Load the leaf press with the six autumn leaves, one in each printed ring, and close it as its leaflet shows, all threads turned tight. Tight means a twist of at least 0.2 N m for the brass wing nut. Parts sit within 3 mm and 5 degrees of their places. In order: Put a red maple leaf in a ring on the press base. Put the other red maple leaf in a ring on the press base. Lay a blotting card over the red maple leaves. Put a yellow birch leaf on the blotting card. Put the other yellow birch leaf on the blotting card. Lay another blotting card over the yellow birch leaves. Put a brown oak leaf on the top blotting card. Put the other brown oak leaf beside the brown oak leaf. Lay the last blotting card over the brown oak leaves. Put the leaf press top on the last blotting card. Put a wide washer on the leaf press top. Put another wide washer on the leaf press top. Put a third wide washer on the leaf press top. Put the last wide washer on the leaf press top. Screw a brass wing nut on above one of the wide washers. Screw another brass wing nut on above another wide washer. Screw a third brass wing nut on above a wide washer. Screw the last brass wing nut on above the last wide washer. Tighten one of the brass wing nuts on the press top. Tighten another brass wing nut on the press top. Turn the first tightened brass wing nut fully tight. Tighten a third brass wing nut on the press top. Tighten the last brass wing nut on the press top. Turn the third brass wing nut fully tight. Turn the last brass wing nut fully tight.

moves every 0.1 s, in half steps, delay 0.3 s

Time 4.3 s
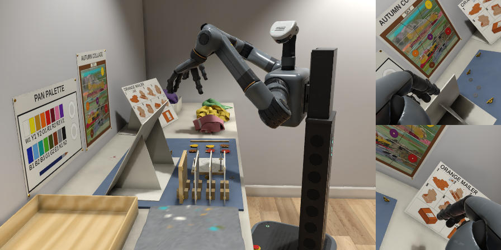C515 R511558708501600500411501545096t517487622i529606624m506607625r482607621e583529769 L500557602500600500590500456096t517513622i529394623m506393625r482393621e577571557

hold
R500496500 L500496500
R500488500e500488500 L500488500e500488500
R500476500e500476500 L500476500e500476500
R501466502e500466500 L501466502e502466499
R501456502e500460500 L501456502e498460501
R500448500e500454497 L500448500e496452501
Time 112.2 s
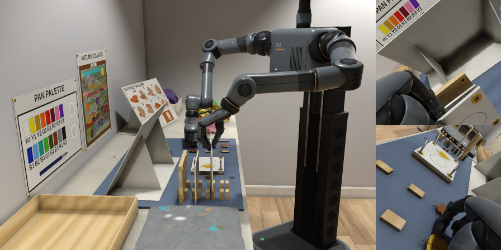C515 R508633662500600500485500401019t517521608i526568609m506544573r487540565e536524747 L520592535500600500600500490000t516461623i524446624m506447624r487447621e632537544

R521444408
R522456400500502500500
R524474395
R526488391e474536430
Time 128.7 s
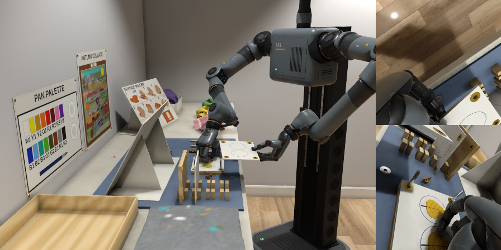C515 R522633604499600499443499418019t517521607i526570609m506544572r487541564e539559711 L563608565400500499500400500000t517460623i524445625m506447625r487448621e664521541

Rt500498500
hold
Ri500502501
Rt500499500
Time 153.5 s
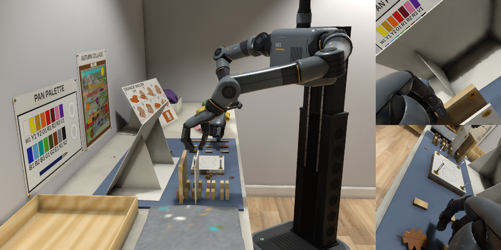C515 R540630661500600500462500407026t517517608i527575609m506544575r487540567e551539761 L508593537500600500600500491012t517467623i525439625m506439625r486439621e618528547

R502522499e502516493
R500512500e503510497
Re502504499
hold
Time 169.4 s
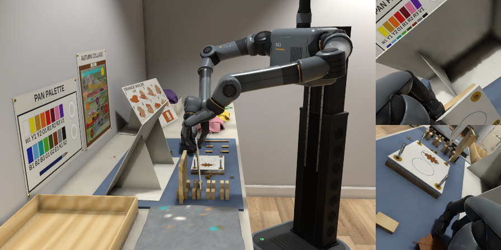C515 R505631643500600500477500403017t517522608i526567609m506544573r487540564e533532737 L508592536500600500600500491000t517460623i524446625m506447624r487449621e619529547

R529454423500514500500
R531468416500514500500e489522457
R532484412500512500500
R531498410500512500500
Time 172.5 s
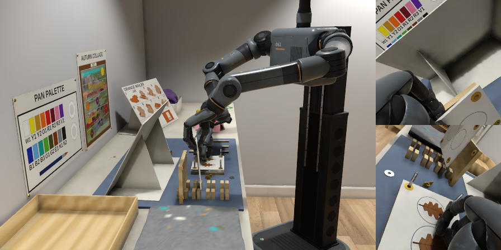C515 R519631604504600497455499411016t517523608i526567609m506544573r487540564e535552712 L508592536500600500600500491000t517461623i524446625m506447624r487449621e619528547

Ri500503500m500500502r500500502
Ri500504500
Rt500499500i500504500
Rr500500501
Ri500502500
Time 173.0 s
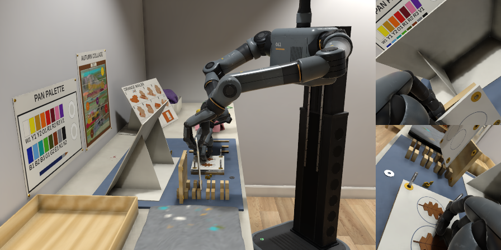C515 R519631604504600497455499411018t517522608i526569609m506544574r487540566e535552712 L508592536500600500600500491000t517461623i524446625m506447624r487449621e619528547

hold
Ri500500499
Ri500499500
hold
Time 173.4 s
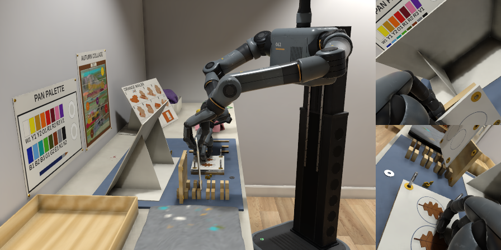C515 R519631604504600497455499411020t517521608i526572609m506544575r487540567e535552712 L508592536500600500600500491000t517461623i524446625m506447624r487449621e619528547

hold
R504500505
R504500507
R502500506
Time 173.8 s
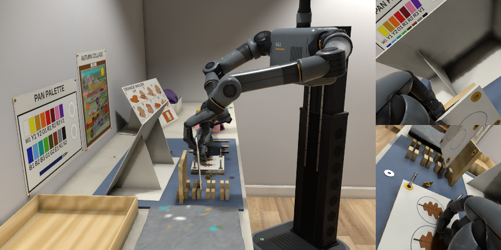C515 R519631604504600497455499411020t517521608i526571609m506544575r487540567e535552712 L508592536500600500600500491000t517461623i524446625m506447624r487449621e619528547

hold
hold
hold
Rt500497500i500502500
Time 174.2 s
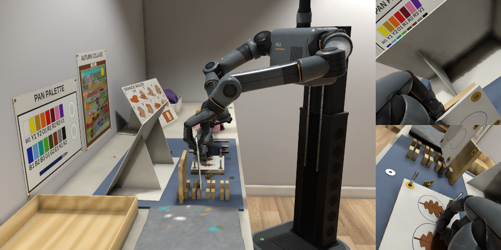C515 R520631605504600497455499411020t517521607i526571609m506544575r487540567e535552713 L508592536500600500600500491000t517461623i524446625m506447624r487449621e619528547

hold
hold
hold
hold
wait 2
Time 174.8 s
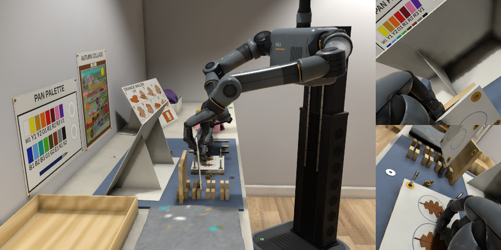C515 R520631605504600497455499411023t517519607i526573609m506544575r487540567e535552713 L508592536500600500600500491000t517461623i524446625m506447624r487449621e619528547

R500502500 Lt505467483m500508496r500506497
R499502498
R496502495
R495502494t500501500
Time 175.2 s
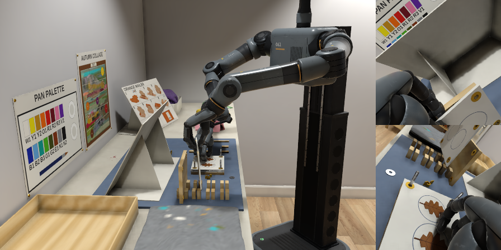C515 R520631605504600497455499411023t517519607i526573609m506544575r487540567e535552713 L508592536500600500600500491000t517461623i524446625m506447624r487449621e619528547

R496502495
R496502498
Ri500501500
Rt500500501
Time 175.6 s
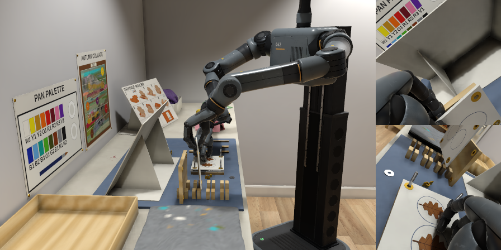C515 R519631604504600497455499411023t517519607i526573609m506544575r487540567e535552712 L508592536500600500600500491000t517461623i524446625m506447624r487449620e619528547

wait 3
R497502500
hold
hold
R500502503
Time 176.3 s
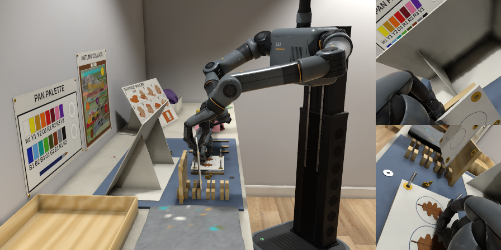C515 R519631603504600497455499411023t517519608i526574609m506544575r487540567e535552712 L508592536500600500600500491000t517461623i524446625m506447624r487449620e619528547

R501502507
Rt500499500
hold
hold
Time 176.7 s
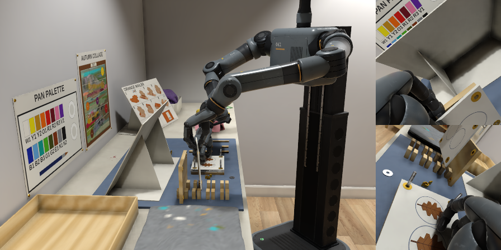C515 R519631604504600497455499411023t518520608i526574609m506544575r487540567e535552712 L508592536500600500600500491000t517461623i524446625m506447624r487449620e619528547

R498492501t500496501i500502500
R498480501t500495501 L501496504499502498500
R500460500t500497500 L508480522492510499500
R504446507t500500499 L518462543483518501500
R508446538501496502500 L529450565473526502500
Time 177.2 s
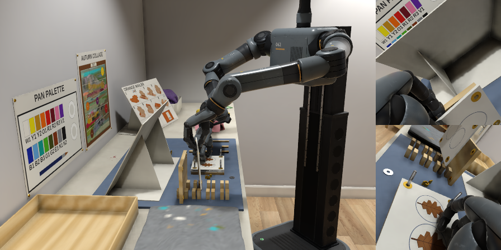C515 R518631604504600497454499411025t518518608i527575609m506544575r487540567e534551713 L508592536500600500600500491000t517461623i524446625m506447624r487449620e619528547

R514458569501494502500t500501500 L536450579467534504500
R516472589501494502500 L540464587464536504500
R514484596503494503500e507462586 L541480588463536503500
R514496596503494503500 L541492586464536501500e523486493
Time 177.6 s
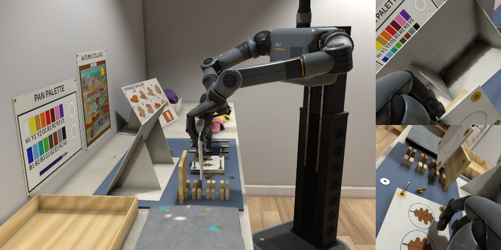C515 R519620609503600497456499410027t518517607i527576609m506544575r487540567e532544722 L512584546498599485597499476000t517461623i524446625m506447624r487449620e626522543

R515504595504492502500 L545498583464538501500e515488495
R517512591503492500500 L545500580464538501500
R515516585503494500500 L541502576464536501500
R510516567501496502500 L533506566464536504500
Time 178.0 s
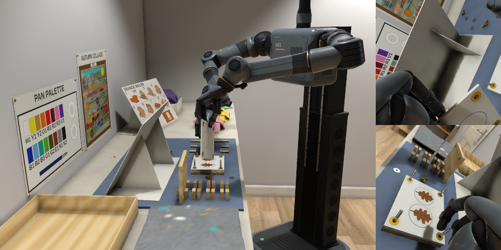C515 R522617630501600498460499408026t518517608i527576609m506544575r487540567e535537740 L521580564487591460587491451000t517461623i524446625m506447624r487449620e632519542

R508516546501496502500 L527514556464538504500
R504512523 L522520541464538501500
L518522530464536501500
R500500500 L515524524463536503500
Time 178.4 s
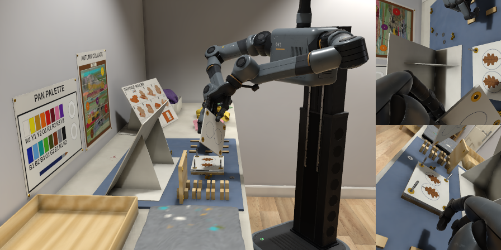C515 R525621646499600499464499407026t518517608i527576609m506544575r487540567e541534751 L529580579471577443571477434000t517461623i524446625m506447624r487449620e632521542

L514524525463536503500
L515524527463536503500
L515524527464536504500
L515524524466538503500
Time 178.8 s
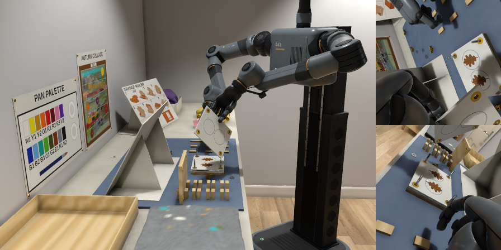C515 R525621648500600500465500406026t518517608i527576609m506544575r487540567e541533752 L532584585453559434552459425000t517461623i524446625m506447624r487449620e630523542

L514524522464538501500
L514524522463536503500e491506502
L513524521464536504500e490504503
L511524517464536504500
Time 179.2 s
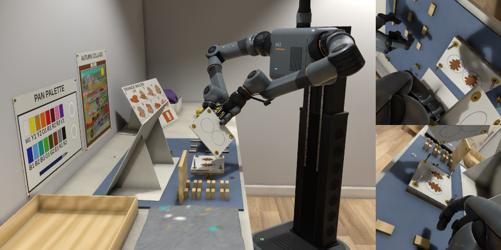C515 R525621648500600500465500406026t518517608i527576609m506544575r487540567e541533752 L534588590436542436535442426000t517461623i524446625m506447624r487449620e630526543

L510526512463536503500
R500500500 L508528506463536503500
L506530500463538503500
L503532497463538503500
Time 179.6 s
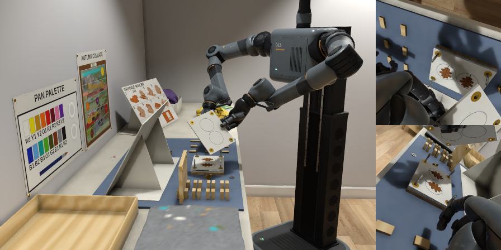C515 R525621648500600500465500407026t518517608i527576609m506544575r487540567e541533752 L536593595417522449516422440000t517461623i524446625m506447624r487449620e628527543

L502532496464536504500
L502530496464536504500
L503530495464538501500
L500532494464536501500t505468484i498524487m500507497r500506496
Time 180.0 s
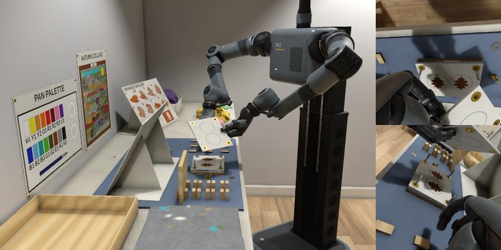C515 R525621648500600500465500407026t518517608i527576609m506544575r487540567e541533752 L537599596405508470504408461000t517461623i524446625m506447624r487449620e628528544

L500536494466530503500
L500544497470520502500
L500546500477508501500e473524515
L501530502r500504498e479518513
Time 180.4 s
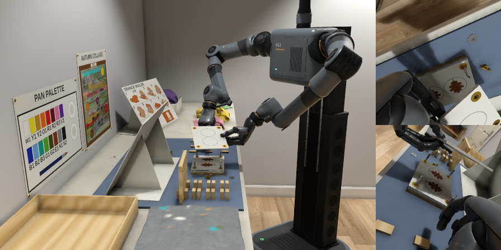C515 R525621648500600500465500407026t518517608i527576609m506544575r487540567e541533752 L537605596400502492499401483000t517461623i524446625m506447624r487449620e627528544

L501510502497498500500
hold
hold
L499502498497502497500
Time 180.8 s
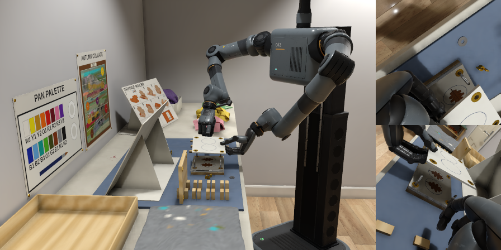C515 R525621648500600500465500407026t518517608i527576609m506544575r487540567e541533752 L537613596400500501500400500000t517461623i524446625m506447624r487449620e623532546

L499504498496502495500
L499506498496502495500
L499506498493504495500
L499504498493504495500
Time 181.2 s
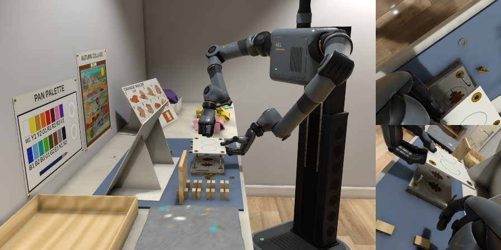C515 R525621648500600500465500407026t518517608i527576609m506544575r487540567e541533752 L537614596400501501499400501000t517461623i524446625m506447624r487449620e623532546

L500506497495502494500
L500508497495502494500
L499506498493504495500
L499504498495504497500
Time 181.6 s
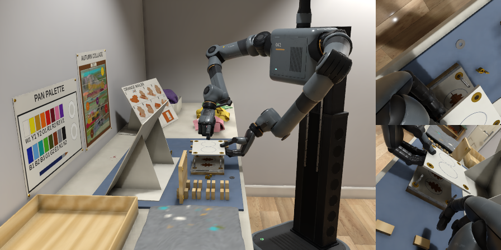C515 R525621648500600500465500407026t518517608i527576609m506544575r487540567e541533752 L537615596400505503495400505000t517461623i524446625m506447624r487449620e621531546

L499506498496502495500
L499512498496502495500
L500514500
L502516499
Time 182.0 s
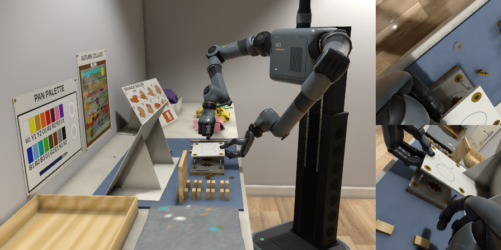C515 R525621648500600500465500407026t518517608i527576609m506544575r487540567e541533752 L537617595401509505491401510000t517461623i524446625m506447624r487449620e619529547

L502516499
L500514500499500498500
L500510500
L500504500500500497500
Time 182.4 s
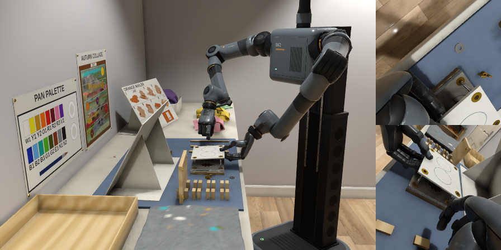C515 R525621648500600500465500407026t518517608i527576609m506544575r487540567e541533752 L537620595401511506490401511000t517461623i524446625m506447624r487449620e619531548

L501502502502500496500
L500500500499500496500
L500502500499500496500
hold
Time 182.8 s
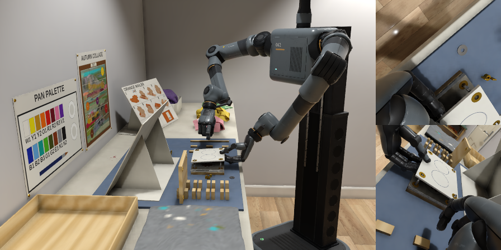C515 R525621648500600500465500407026t518517608i527576609m506544575r487540567e541533752 L537622595401513506488401512000t517461623i524446625m506447624r487449620e618532548

L500500500500500497500
L500500500499500496500
L500502500499500496500
L500502500500500497500
